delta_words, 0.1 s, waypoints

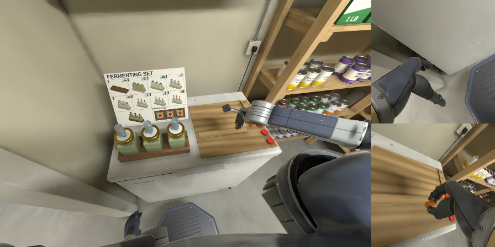R 260 508 392, 0 100 1, 35 -1 94, 13, tips 15 33 124, 24 62 125, 6 61 125, -10 41 57, -21 41 52. L -265 961 1, 0 100 0, 24 0 -97, 96, tips 15 12 123, 21 -106 124, 4 -106 125, -13 -107 122, -28 -104 102. Base. Head -14 52. Camera 1481, 0 78 62, 100 0 0

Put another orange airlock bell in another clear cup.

R left 71 up 35 near 9 ccw 2 close 13t501510497i499493498m500495498r500500500l500500500 L right 0 tipaway 0 B500500500 E505496
